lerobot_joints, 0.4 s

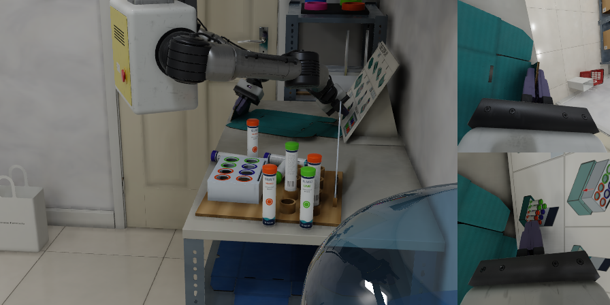R joints 80 -11 -111 48 44 -40 9, 700 156 918, 72 25 -65, 69 -22 69, 0. L joints 77 61 -104 97 115 -92 -100, 379 349 902, -64 -23 -73, -62 71 32, 3. Torso joints 359. Base. Camera -374 -1730 1528, 31 89 -34, 94 -33 0
{"right_j1.pos": 79.9, "right_j2.pos": -10.8, "right_j3.pos": -110.8, "right_j4.pos": 48.2, "right_j5.pos": 43.7, "right_j6.pos": -40.0, "right_j7.pos": 8.7, "right_grip.pos": 0, "left_j1.pos": 77.3, "left_j2.pos": 61.3, "left_j3.pos": -103.6, "left_j4.pos": 97.1, "left_j5.pos": 115.4, "left_j6.pos": -92.0, "left_j7.pos": -100.5, "left_grip.pos": 3, "t1.pos": 358.6, "forward.pos": 0.0, "left.pos": 0.0, "turn_left.pos": 0.0}

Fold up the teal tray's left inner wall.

{"right_j1.pos": 78.9, "right_j2.pos": -11.2, "right_j3.pos": -111.0, "right_j4.pos": 44.7, "right_j5.pos": 44.7, "right_j6.pos": -38.0, "right_j7.pos": 6.6, "right_grip.pos": 5, "left_j1.pos": 77.1, "left_j2.pos": 61.3, "left_j3.pos": -104.0, "left_j4.pos": 98.4, "left_j5.pos": 115.4, "left_j6.pos": -92.2, "left_j7.pos": -99.0, "left_grip.pos": 0, "t1.pos": 358.0, "forward.pos": 0.0, "left.pos": 0.0, "turn_left.pos": 0.0}
